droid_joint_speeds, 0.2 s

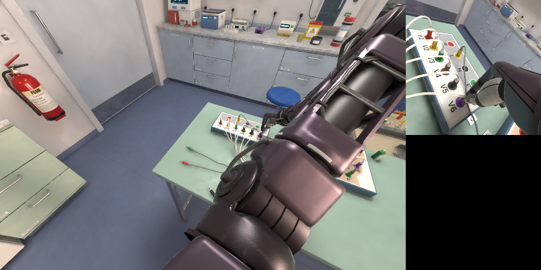R joints 28 124 -105 101 91 17 44, 127 -609 932, 11 8 -99, 63 -78 1, 0, tips 12 32 106, 14 41 105, 5 37 54, -8 34 49, -18 34 44. Torso joints 691. Base. Head -56 48. Camera 92 -67 1412, 37 -56 -74, -83 -55 0

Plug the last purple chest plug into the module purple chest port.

[0.01, 0.01, 0.00, 0.01, 0.03, 0.00, -0.03, 1.00, -0.015, -0.144, 0.040, -0.025, 0.151, 0.051, 0.000, 0.000, 0.032, 0.001, 0.005, 0.018, -0.004, -0.004, 0.021, 0.001, 0.000, 0.000, 0.00, 0.00, 0.00]
